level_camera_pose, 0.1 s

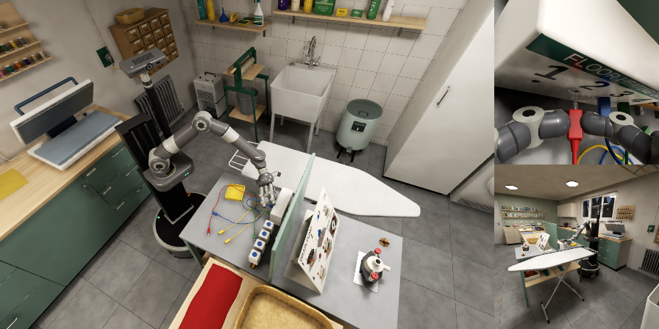R 109 1209 756, 31 58 -75, -36 -66 -66, 7, tips 0 -18 157, 30 95 176, 0 13 159, -30 94 176. Base. Camera 2134, -3 75 66, 100 4 0
R527802439531558425464434434007t500500500i500500500m500500500r500500500 B500500500

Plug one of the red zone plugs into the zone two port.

R523801444533567433455448427000t500511494i500499500m500480489
